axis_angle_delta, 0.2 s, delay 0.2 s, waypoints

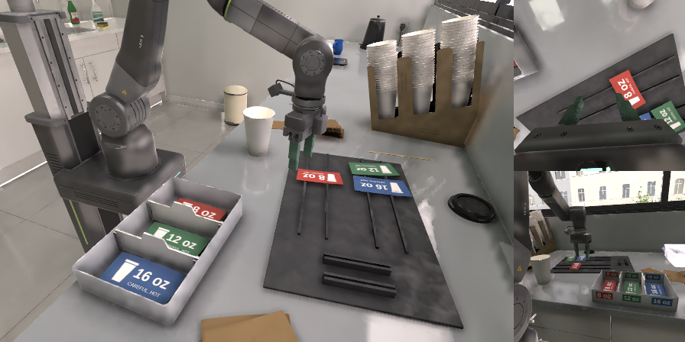R 568 -25 98, 1 -1 -100, 31 95 -1, 61. Base. Camera 630 -626 448, -22 80 -55, 96 29 4

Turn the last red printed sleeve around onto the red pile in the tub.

position: 4.4 6.1 -3.1; rotation: 0.01 0.04 1.00 27.4
base: 0.1 0.1 0.0
